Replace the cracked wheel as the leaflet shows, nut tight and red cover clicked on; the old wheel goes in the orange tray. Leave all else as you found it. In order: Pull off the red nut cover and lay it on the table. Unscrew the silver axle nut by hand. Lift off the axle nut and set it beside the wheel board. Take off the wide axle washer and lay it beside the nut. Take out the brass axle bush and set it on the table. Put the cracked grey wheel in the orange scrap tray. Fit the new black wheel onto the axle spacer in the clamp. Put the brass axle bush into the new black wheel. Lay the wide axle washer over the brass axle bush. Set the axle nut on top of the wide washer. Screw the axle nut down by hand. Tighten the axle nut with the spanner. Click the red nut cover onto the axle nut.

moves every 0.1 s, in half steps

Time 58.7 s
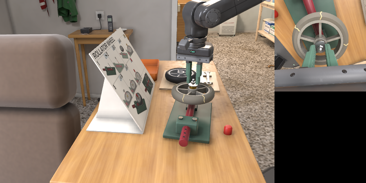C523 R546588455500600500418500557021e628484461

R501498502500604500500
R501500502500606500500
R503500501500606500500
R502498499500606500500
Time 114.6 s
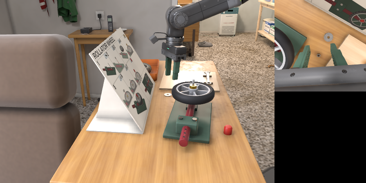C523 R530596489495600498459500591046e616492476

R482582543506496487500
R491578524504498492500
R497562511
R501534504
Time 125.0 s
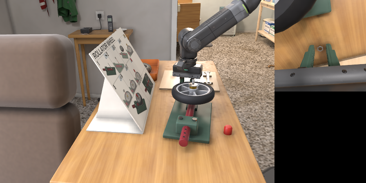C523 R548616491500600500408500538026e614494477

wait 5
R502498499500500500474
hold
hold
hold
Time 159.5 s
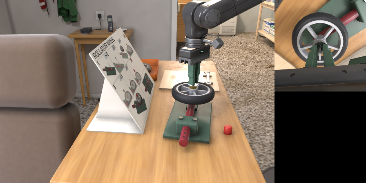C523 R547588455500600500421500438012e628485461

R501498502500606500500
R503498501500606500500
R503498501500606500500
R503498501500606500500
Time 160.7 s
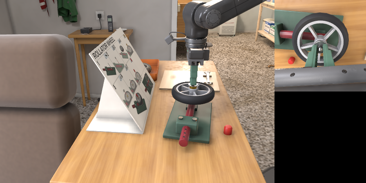C523 R546588455500600500521500598012e628484461

R503498501500606500500
R502498499500606500500
R502498499500606500500
R502498499500606500500
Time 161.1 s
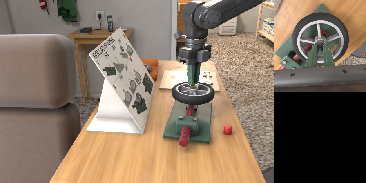C523 R546588455500600500585500552012e628485461

R502498499500608500500
R502498499500608500500
R502498499500600500500
R502498499500562500500
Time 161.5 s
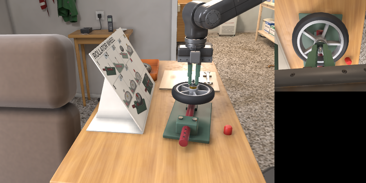C523 R546588455500600500597500475012e627485461

hold
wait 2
R502498499500502500526
hold
hold
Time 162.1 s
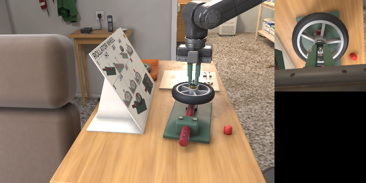C523 R547588455500600500594500467012e627485461

hold
hold
hold
R503478503498498501500
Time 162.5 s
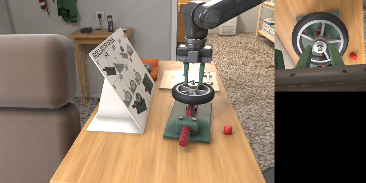C523 R547588455501600500594500467038e627485461

R504444505498494501500
R512438524501474502500
R523466553501440502500
R532494574500416500500
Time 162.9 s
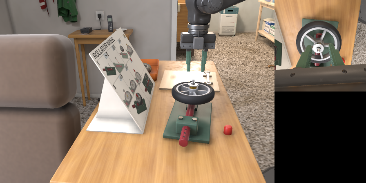C523 R550578463499600500600501498038e633480465

R534508579501408497500
R533514578502408499500
R535516577500408500500
R535516577500408500500
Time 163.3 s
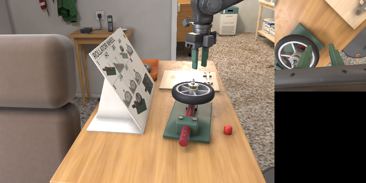C523 R557582480500600500577500563038e637477472

R535514577500408500500
R535516577502408499500
R533516578502408499500
R533514578502408499500
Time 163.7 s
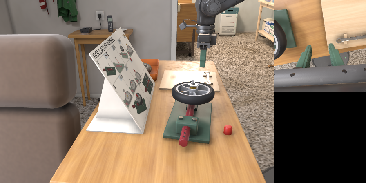C523 R564586497500600500518500598038e639475479

R535514577500408500500
R535516577500408500500
R535516577502408499500
R535516577502408499500
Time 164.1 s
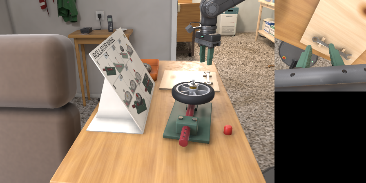C523 R571589515500600500450500587038e640475486

R535514577500408500500
R535516577501408502500
R535520577503408501500
R528530562502422499500
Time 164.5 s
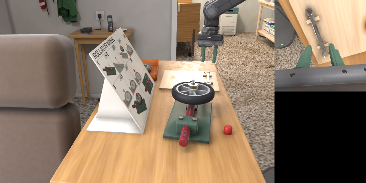C523 R579594532500600500407500536038e640476494

R517546541502448499500
R511544520502474499500
R506522506
R504504499501498502500
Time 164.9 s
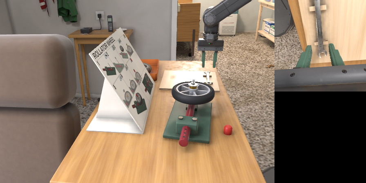C523 R580601536500600500402500519038e636479499

hold
R501496497
R500506494
R498520486500502500500
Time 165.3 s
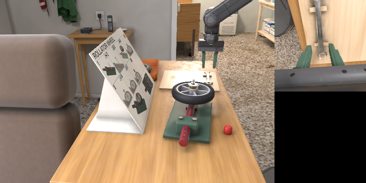C523 R580603535500600500402500518038e636479498

R497532484
R499538490
R501536496
R501528497
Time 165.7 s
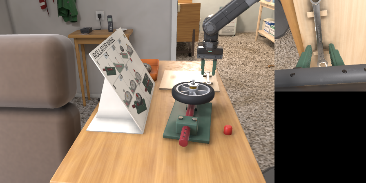C523 R579611533500600500402500519038e631482499

R502516499
R502506499
hold
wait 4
R503496497
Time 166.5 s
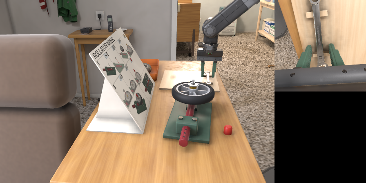C523 R579612534500600500402500519038e630483500

hold
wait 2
R502498499500500500462
hold
hold
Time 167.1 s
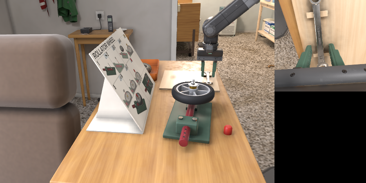C523 R579612533500600500402500519029e630483499

hold
hold
hold
R501484497
R500458494
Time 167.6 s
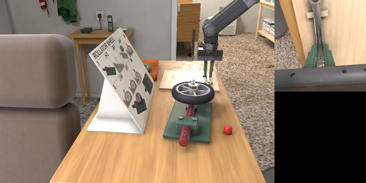C523 R579611533500600500402500519013e631483499

R497444472500494500500
R489446439500488500500
R481454414500484500500
R479462402500482500500
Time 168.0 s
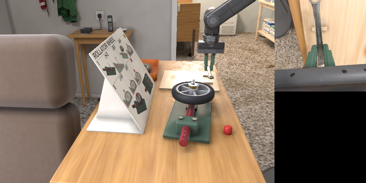C523 R577600522500600500401500511013e637477491

R478470398500482500500
R478470398500482500500
R478470398498480501500
R478470400498480501500
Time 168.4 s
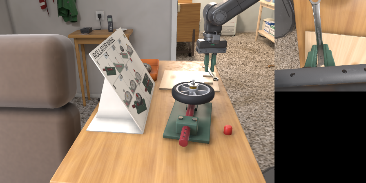C523 R571593499500600501400500497013e640475480

R476472400498482501500
R476472399498482501500
R478470398500480500500
R478470398500480500500
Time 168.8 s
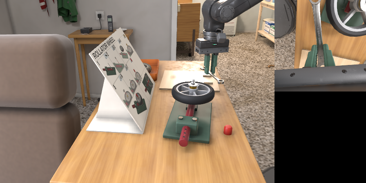C523 R566587477500600501402500482013e641474471

R478470400498482501500
R478472400498482501500
R478472400500482500500
R476470400500482500500
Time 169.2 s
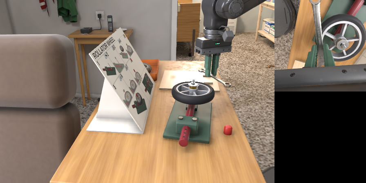C523 R561581454500600501405500469013e641476462

R479486410498482501500
R484516430498486501500
R490538455498492501500
R496546482
